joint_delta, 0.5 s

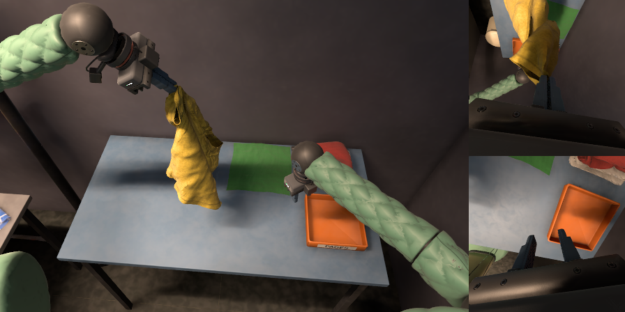R joints 97 79 -102 121 82 -84 12, 629 -480 201, 7 -7 -99, 50 -86 10, 40. L joints 102 25 -63 112 94 -83 1, 626 -124 620, 29 -52 -80, 95 8 29, 3. Torso joints 680. Base. Camera 44 -324 1097, 63 6 -77, 8 -100 -1

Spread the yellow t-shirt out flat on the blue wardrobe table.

L500500500500500500500503 B500500500
